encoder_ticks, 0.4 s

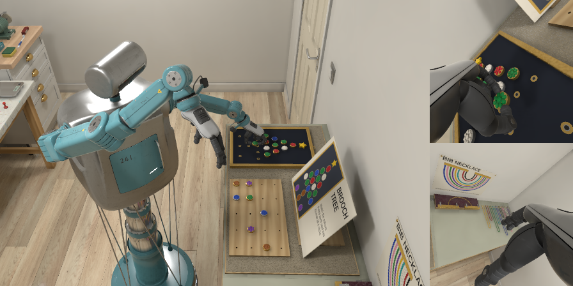R joints 122 -16 -54 37 55 -106 46, 505 56 621, 0 0 -100, 100 0 0, 96, tips 15 -12 123, 21 106 124, 4 106 125. L joints -52 20 53 105 47 -44 9, 98 621 54, 0 -1 -100, -70 -72 0, 14, tips 17 -26 107, 17 -66 108, 6 -44 64. Torso joints 456. Base. Camera 1201 -436 1386, -61 45 -65, 61 79 -3
3438,1870,1432,2471,2671,841,2567,96,15,-12,123,21,106,124,4,106,125,1453,2281,2655,3248,2582,1548,2146,14,17,-26,107,17,-66,108,6,-44,64,456,0,0,2048

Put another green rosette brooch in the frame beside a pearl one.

3436,1871,1432,2474,2671,841,2568,96,15,-12,123,21,106,124,4,106,125,1486,2295,2735,3097,2690,1550,1997,0,17,-30,105,18,-60,106,6,-44,64,457,0,0,2048
